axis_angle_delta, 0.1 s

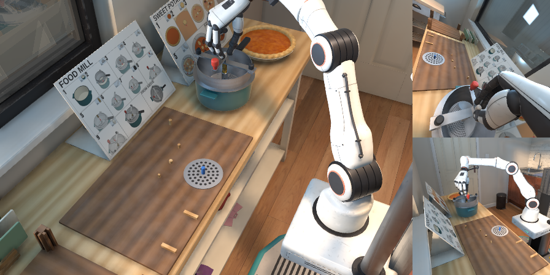R 598 -267 203, -1 2 -100, 65 76 1, 11, tips 21 50 177, 34 82 178, 9 82 178, -14 60 80, -31 59 73. Camera 67 851 999, 34 -63 -70, -88 -47 -1

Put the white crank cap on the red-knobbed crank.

position: 0.0 0.0 0.1; gripper: 1.3; thumb: 0.0 0.0 0.0; index: 0.0 0.2 0.0; middle: 0.0 0.2 0.0; ring: 0.0 0.0 0.0; little: 0.1 -0.1 0.1
